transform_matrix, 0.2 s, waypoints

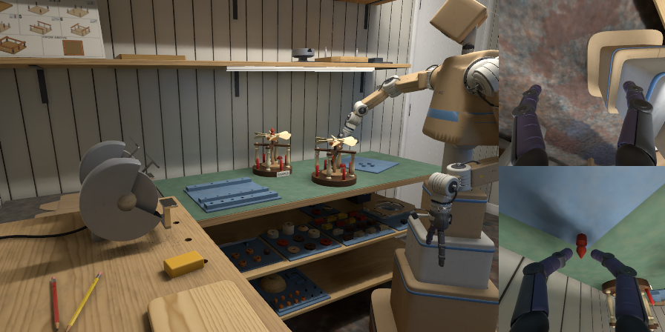R 456 -581 839, 42 1 -91, -2 100 0, 28, tips 0 -23 146, 0 22 147. L 130 290 705, 0 0 -100, 0 -100 0, 126, tips 0 75 146, 0 -74 147. Base. Camera 490 1426 1263, 23 -94 -24, -97 -23 -1
right matrix: -0.907 -0.019 0.420 0.456 -0.017 1.000 0.008 -0.581 -0.420 0.000 -0.907 0.839; gripper: 0.028; thumb: 0.000 -0.023 0.146; index: 0.000 0.022 0.147
left matrix: 1.000 0.000 -0.003 0.130 0.000 -1.000 0.002 0.290 -0.003 -0.002 -1.000 0.705; gripper: 0.126; thumb: 0.000 0.075 0.146; index: 0.000 -0.074 0.147
base: 0.000 0.000 0.000

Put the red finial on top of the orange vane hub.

right matrix: -0.906 -0.018 0.422 0.462 -0.018 1.000 0.005 -0.581 -0.422 -0.003 -0.906 0.827
left matrix: 1.000 0.000 -0.001 0.130 0.000 -1.000 0.002 0.290 -0.001 -0.002 -1.000 0.705
